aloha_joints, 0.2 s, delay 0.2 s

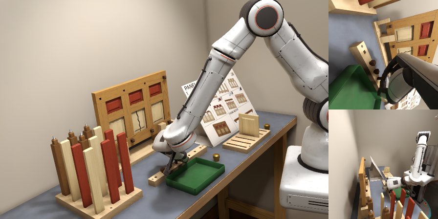R joints -27 28 119 -98 72 71, 576 9 41, -11 -67 -73, 95 -30 13, 0, tips 24 52 154, 26 81 156, 9 64 89, -14 61 79, -31 59 72. Torso joints 471. Base. Camera 99 1050 610, 42 -85 -30, -91 -41 -11
[-0.463, 0.497, 2.068, -1.704, 1.248, 1.239, 0.00, 0.024, 0.052, 0.154, 0.026, 0.081, 0.156, 0.009, 0.064, 0.089, -0.014, 0.061, 0.079, -0.031, 0.059, 0.072, 0.471, 0.000, 0.000, 0.000]

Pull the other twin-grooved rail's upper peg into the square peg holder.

[-0.463, 0.508, 2.068, -1.709, 1.246, 1.253, 0.00, 0.025, 0.059, 0.151, 0.026, 0.075, 0.153, 0.009, 0.064, 0.089, -0.014, 0.061, 0.079, -0.031, 0.059, 0.072, 0.472, 0.000, 0.000, 0.000]
